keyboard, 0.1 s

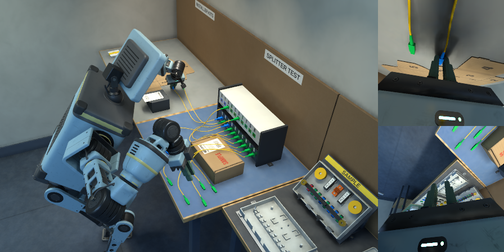R 6 878 863, 38 92 -8, 23 -1 97, 19. L -103 1127 1900, -20 86 46, -92 0 -40, 11. Base. Camera 1149, 0 61 80, 100 0 0

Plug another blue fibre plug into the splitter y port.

L> d10 r7 s18 e4 x11
